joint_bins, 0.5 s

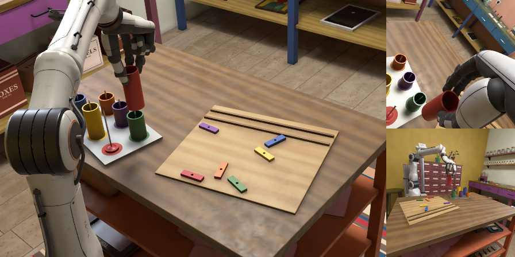R joints -31 -1 87 -30 70 -3, 547 275 253, 0 -1 -100, 96 29 0, 38, tips 22 36 176, 34 95 178, 9 96 178, -14 61 79, -31 60 72. Torso joints 351. Base. Camera -312 -599 902, 64 51 -57, 57 -82 -10

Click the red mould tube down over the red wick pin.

92 131 120 101 144 161 44 128 128 128 128 128 128 128 128 128 128 128 128 128 128 128 128 128 128 128
